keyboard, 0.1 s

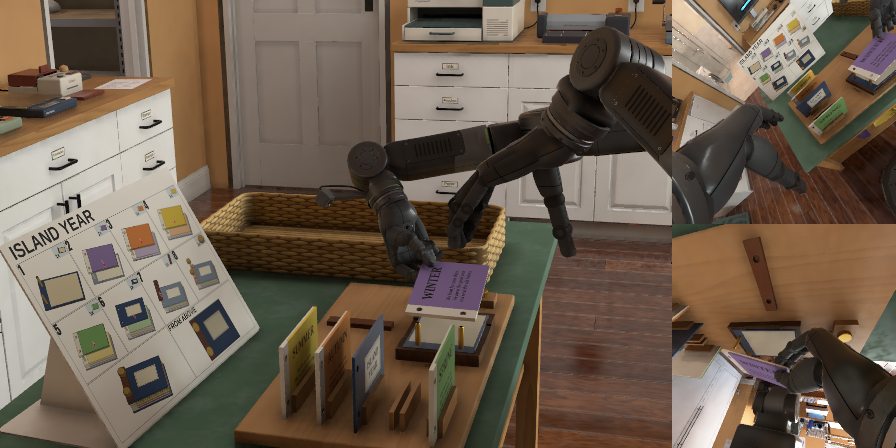R 130 551 1547, 48 7 -88, 7 99 12, 1, tips 15 39 124, 24 55 125, 6 55 125, -10 42 56, -22 42 51. L 187 365 1104, 0 100 0, 90 0 -44, 96, tips 15 12 123, 21 -106 124, 4 -106 125, -13 -107 122, -28 -104 102. Base. Camera 667, -1 29 96, 100 3 0

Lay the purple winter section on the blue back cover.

R> f3 w1 x1
